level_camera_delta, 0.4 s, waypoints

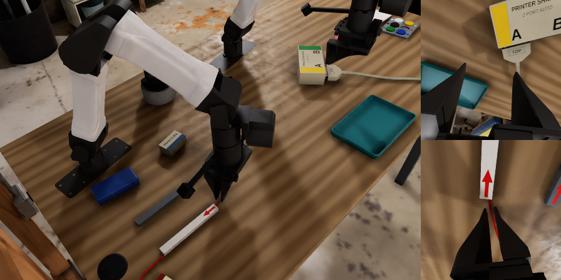R -19 644 440, 2 100 -2, -87 2 50, 12. L 301 538 817, 0 100 1, 55 -1 83, 73. Camera 661, -4 72 69, 100 6 0

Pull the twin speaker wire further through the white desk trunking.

R498498498500500500516 L500500500500500500500
